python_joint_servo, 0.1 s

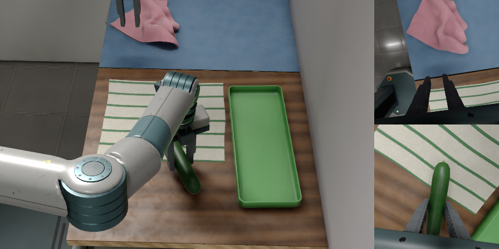R joints 94 17 -105 92 -87 76 -41, 615 -26 814, 0 0 -100, 91 42 0, 39. L joints 102 71 -96 128 97 -92 147, 455 371 925, 0 0 -100, 100 0 0, 29. Torso joints 620. Base. Camera 653 -767 1865, -2 63 -77, 100 4 1
right.servo_j([1.636, 0.293, -1.829, 1.602, -1.521, 1.330, -0.713])
right.gripper.move(0.039)
left.servo_j([1.787, 1.235, -1.669, 2.230, 1.684, -1.610, 2.567])
left.gripper.move(0.029)
torso.move(0.620)
base.move(0.000, 0.000, 0.000)

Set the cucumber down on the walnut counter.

right.servo_j([1.658, 0.296, -1.815, 1.607, -1.500, 1.350, -0.717])
right.gripper.move(0.034)
